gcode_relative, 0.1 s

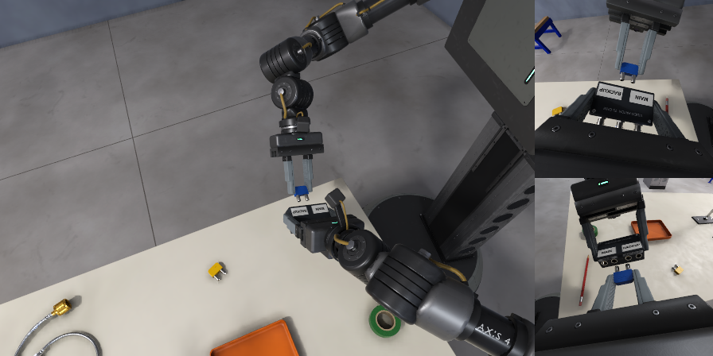R 555 89 148, 9 79 -60, 95 10 28, 31. L 551 158 139, 25 -75 -61, -96 -9 -28, 90. Camera 657 482 787, -5 -56 -83, -98 17 -6

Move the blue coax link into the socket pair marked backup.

T1 G91 G1 X6.5 Y3.9 Z1.5 A0.0 B0.0 C0.0 S0.0
T2 G91 G1 X0.0 Y0.0 Z0.0 A0.0 B0.0 C0.0 S79.9
